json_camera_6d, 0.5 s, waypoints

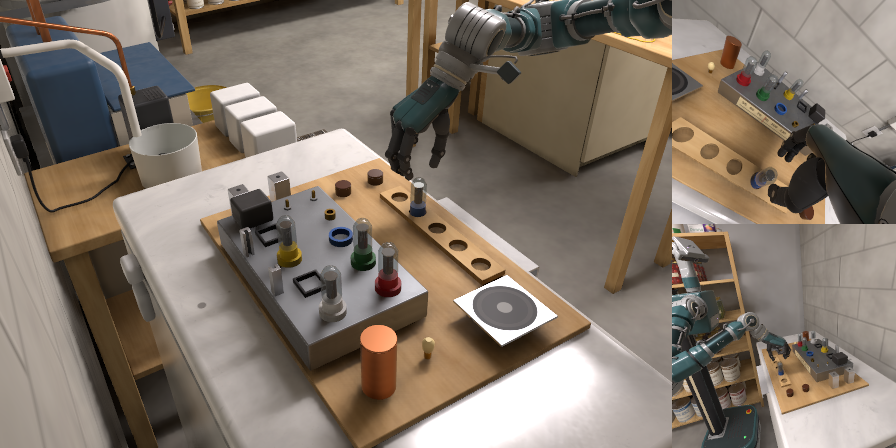R 138 -96 1017, 4 81 59, -87 32 -38, 40, tips 15 19 125, 23 74 125, 7 74 126, -10 41 66, -22 39 60. Base. Camera 652, -4 -80 -60
{"arm": {"position": [0.138, -0.096, 1.017], "rotation": [0.497, 0.497, -0.711, -0.867, 0.318, -0.383], "gripper": 0.040, "thumb": [0.015, 0.019, 0.125], "index": [0.023, 0.074, 0.125], "middle": [0.007, 0.074, 0.126], "ring": [-0.010, 0.041, 0.066], "little": [-0.022, 0.039, 0.060]}, "base": [0.000, 0.000, 0.000]}

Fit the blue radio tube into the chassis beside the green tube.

{"arm": {"position": [0.139, -0.086, 1.027], "rotation": [0.496, 0.499, -0.711, -0.868, 0.318, -0.382], "gripper": 0.035, "thumb": [0.015, 0.024, 0.124], "index": [0.023, 0.072, 0.125], "middle": [0.006, 0.072, 0.125], "ring": [-0.010, 0.041, 0.065], "little": [-0.021, 0.039, 0.060]}, "base": [0.000, 0.000, 0.000]}
